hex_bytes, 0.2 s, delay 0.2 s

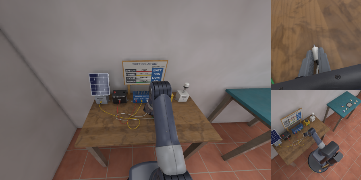R 270 739 486, 73 68 0, 0 0 -100, 13. Base. Camera 754, 0 62 78, 100 0 0

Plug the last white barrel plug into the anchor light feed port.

92C7C578D90E7FF701FFF800800800
